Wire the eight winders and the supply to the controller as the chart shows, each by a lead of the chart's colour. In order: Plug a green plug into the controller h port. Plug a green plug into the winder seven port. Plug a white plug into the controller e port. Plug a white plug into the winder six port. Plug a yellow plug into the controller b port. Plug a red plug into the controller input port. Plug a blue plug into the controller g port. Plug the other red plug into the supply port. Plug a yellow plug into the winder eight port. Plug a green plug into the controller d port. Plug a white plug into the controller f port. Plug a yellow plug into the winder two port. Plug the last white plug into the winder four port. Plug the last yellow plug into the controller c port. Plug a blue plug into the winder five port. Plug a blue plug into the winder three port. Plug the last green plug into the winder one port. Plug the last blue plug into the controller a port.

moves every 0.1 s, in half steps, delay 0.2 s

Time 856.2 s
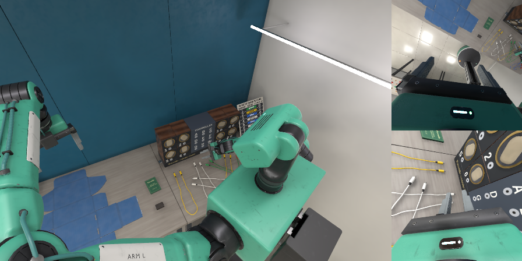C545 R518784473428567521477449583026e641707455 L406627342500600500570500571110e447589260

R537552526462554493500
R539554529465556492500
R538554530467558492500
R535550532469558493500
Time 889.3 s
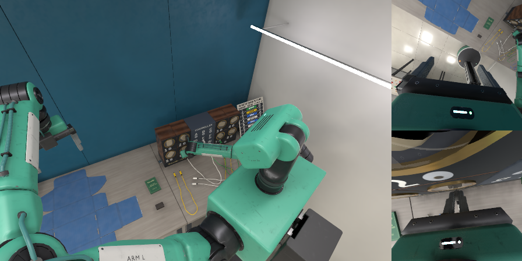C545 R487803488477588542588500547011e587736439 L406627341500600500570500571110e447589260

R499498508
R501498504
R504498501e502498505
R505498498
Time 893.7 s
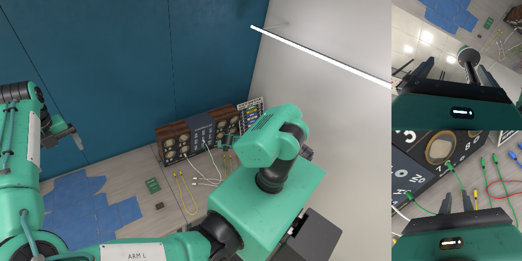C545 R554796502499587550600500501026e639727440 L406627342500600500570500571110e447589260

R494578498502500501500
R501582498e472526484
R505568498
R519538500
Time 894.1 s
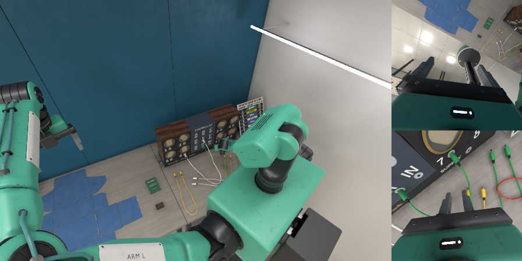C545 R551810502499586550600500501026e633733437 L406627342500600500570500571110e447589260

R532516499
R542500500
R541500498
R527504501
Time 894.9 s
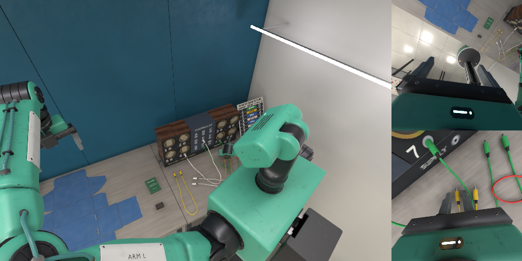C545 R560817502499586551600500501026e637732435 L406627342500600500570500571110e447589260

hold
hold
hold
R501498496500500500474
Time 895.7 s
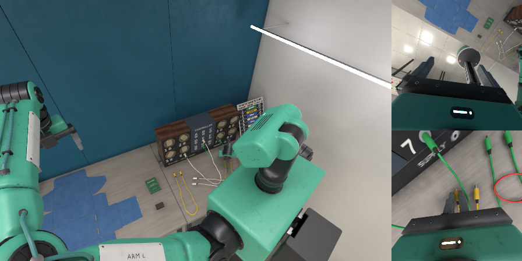C545 R560819501499586551600500501011e636733434 L406628342500600500570500571110e447589260

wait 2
R501494473
R502484452
R503450450500498500500
R502416469500494500500e541464517
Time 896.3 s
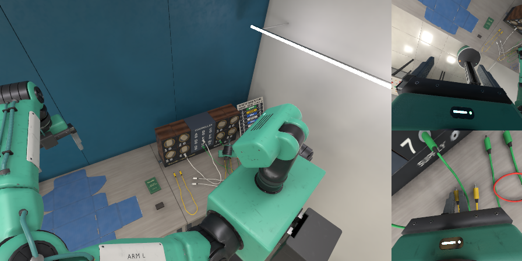C545 R560818498499586550600500501011e639733433 L406628342500600500570500571110e447589260

R497396484498486499500e541448534
R487390493498478499500e535444538
R469392498498474499500e518450538
R448398496498470499500
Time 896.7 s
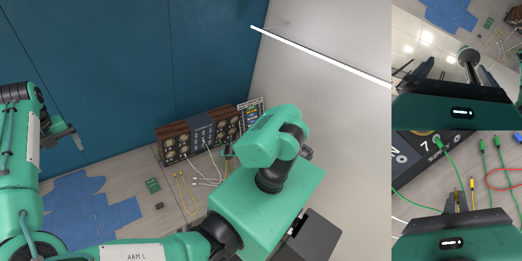C545 R560801492496586550600500508011e647724437 L406627342500600500570500571110e447589260

R429410492498468499500
R416420491500468500500
R409428493500470500500
R409432500497472501500
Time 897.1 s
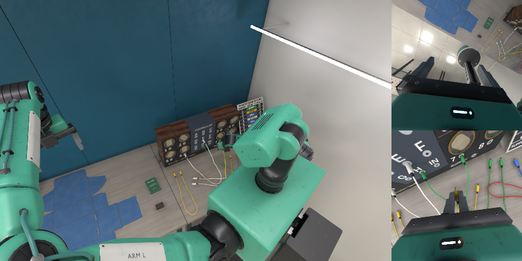C545 R548781492486587547596500529011e644719445 L406627342500600500570500571110e447589260

R416444515497478501500
R430464530500484500500
R451482536
R475494529
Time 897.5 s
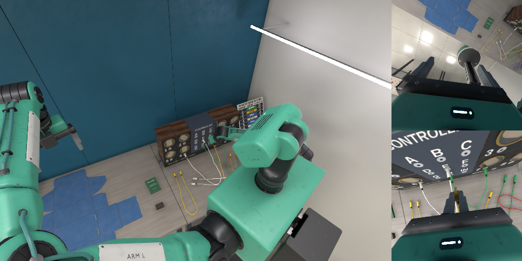C545 R530769494478587543589500546011e632720450 L406627342500600500570500571110e447589260

R492498516
hold
hold
hold
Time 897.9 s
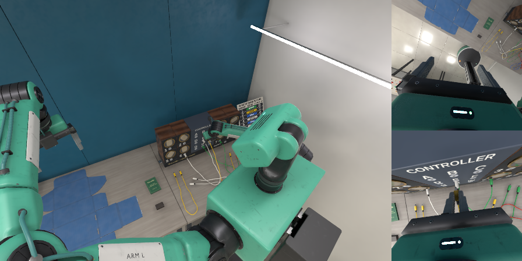C545 R524768499477587543588500548011e628720451 L406627342500600500570500571110e447589260

hold
hold
hold
R501498498
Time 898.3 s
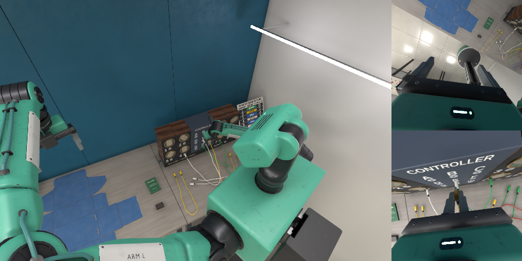C545 R524768499477587543588500548011e628720451 L406627342500600500570500571110e447589260

hold
hold
R494500511
R488500521
R485500524
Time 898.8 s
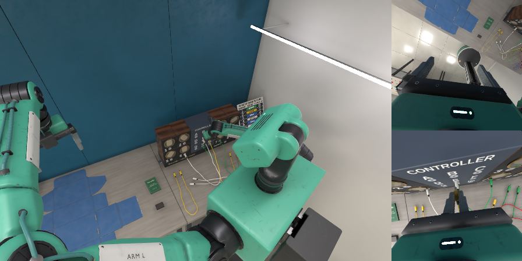C545 R524768500477587543588500548011e627720451 L406627342500600500570500571110e447589260

R489498519e480498508
R492498516e484496509
R495498513
R493496513
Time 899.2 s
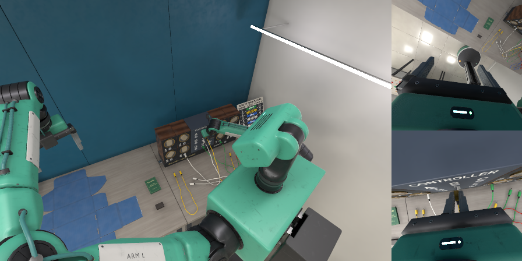C545 R521768505477587543588500548011e624720453 L406628342500600500570500571110e447589260

R493496514
R492496516
R492496516
R492496516503502503500
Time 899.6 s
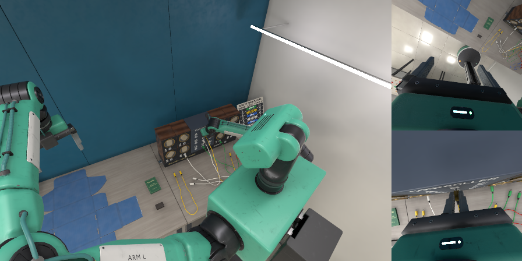C545 R521768506477588542588500548011e622720453 L407627341500600500570500571110e447589260

hold
R497498508
R499498502
R501498498
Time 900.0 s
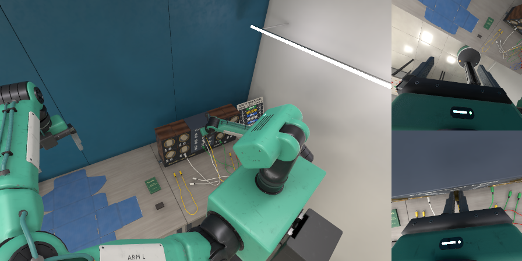C545 R520768507477588542588500547011e621720453 L406627342500600500570500571110e447589260

R501498496
hold
R501498496
hold
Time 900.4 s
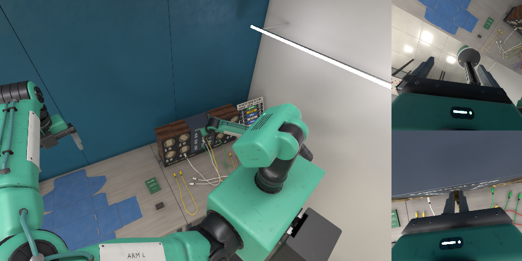C545 R520768507477587543588500547011e622720453 L406628342500600500570500571110e447589260

hold
R501498496500500500515
hold
hold
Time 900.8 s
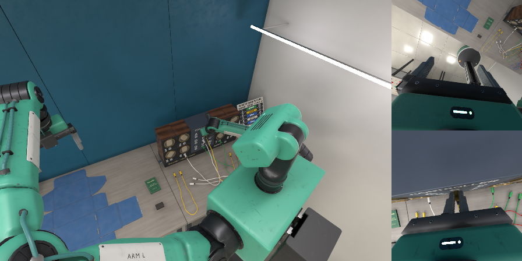C545 R520768507477587543588500547023e622720453 L406627342500600500570500571110e447589260

hold
R503494497
R508476490
R517456481
R542444470500510500500
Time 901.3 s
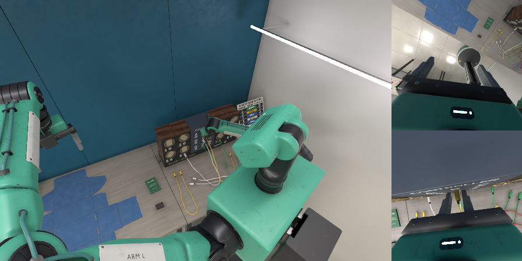C545 R520768506477587543588500547026e623720453 L406627342500600500570500571110e447589260

R569448467500522500500
R593474476500532500500
R605506486500538500500
R610528494500544500500e564484480
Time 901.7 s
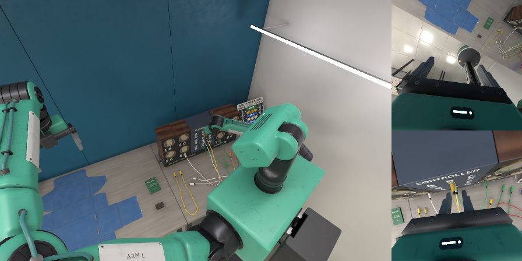C545 R530758500481587546593500538026e634716452 L406627342500600500570500571110e447589260

R611534499501548498500
R611536499501552498500
R610536496500554500500
R612534495502558501500
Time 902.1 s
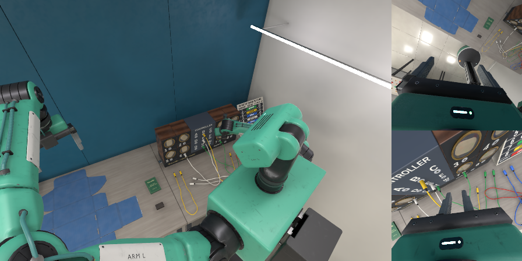C545 R553763499496587549600500507026e647713448 L406627342500600500570500571110e447589260

R612534495503560499500
R610534494501562498500
R610536494501564498500
R610536494501564498500e526500480
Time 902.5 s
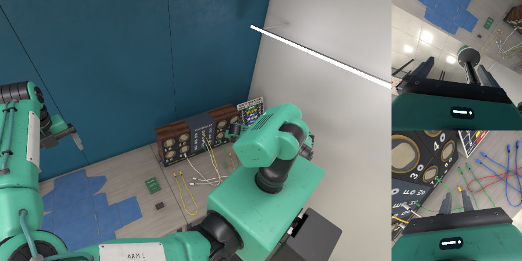C545 R576771498516587547594501466026e655712442 L406627342500600500570500571110e447589260

R611534493501564498500
R610532494501564498500
R607534491501562498500
R607536491501562498500
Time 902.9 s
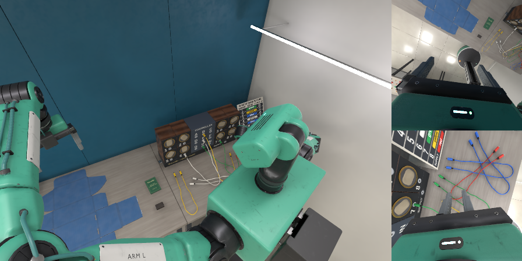C545 R598779496536587535569500427026e661712437 L406627342500600500570500571110e447589260

R607534491501560498500
R607534491500558500500e518504474
R605534492501556498500e517502476
R605532492501552498500
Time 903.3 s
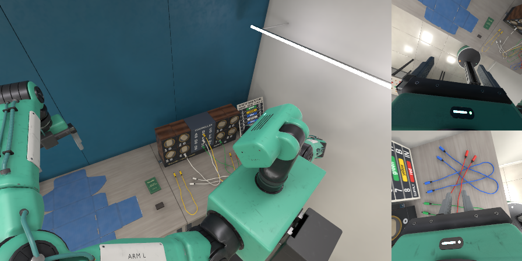C545 R620786495548586516531500405026e666713430 L406627342500600500570500571110e447589260

R603532492501548498500
R602534494500544500500
R598540492500540500500
R582546495501534498500
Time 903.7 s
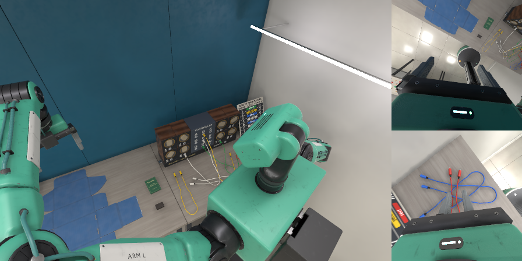C545 R642794493551586497494500400026e669715425 L406627342500600500570500571110e447589260

R563552495501528498500
R535546497503516499500
R513534498502508501500
R501518498
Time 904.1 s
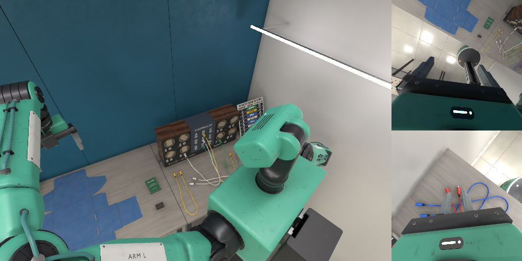C545 R658804492549586485471499404026e666719423 L407627342500600500570500571110e447589260

hold
hold
hold
hold
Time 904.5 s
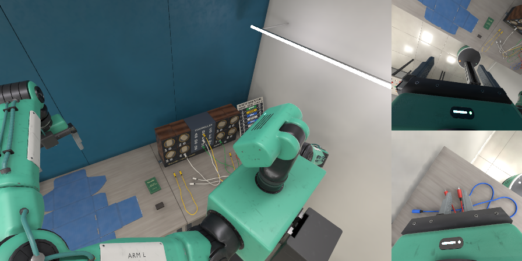C545 R658808492548586484469500405026e665720423 L406627342500600500570500571110e447589260

hold
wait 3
R502514494501498504500
R503532491503498510500
R504542489503498510500e497512490
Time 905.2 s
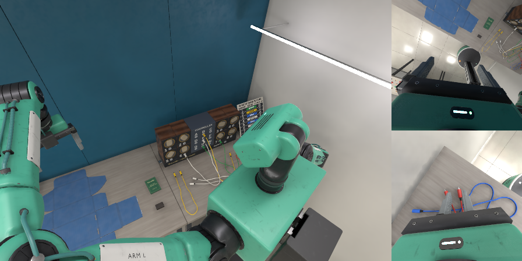C545 R658809492548587485470500405026e665721423 L406627342500600500570500571110e447589260

R503542491504498508500e493512495
R502532494
R501520498
R500508500
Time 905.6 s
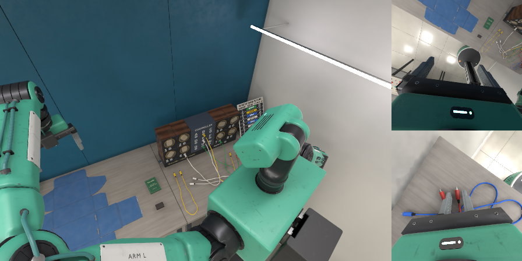C545 R659818490543589487471500404026e664723421 L407627342500600500570500571110e447589260

hold
hold
hold
hold
R501500498500500500474
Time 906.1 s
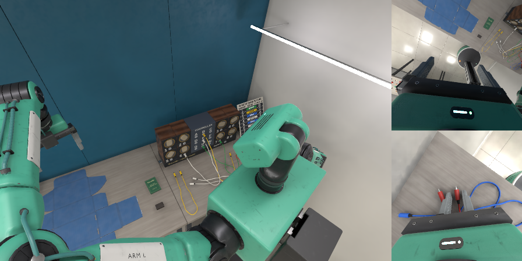C545 R659819490543589487471500404026e663724421 L407627342500600500570500571110e447589260

hold
R501500498
hold
hold
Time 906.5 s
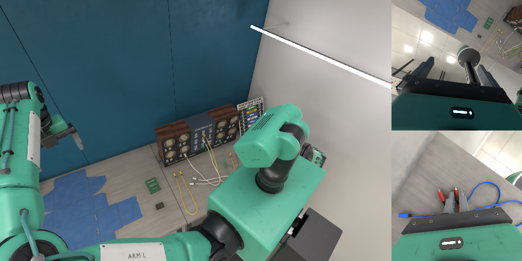C545 R659819490543589487471500404011e663724421 L406627342500600500570500571110e447589260

hold
hold
hold
hold
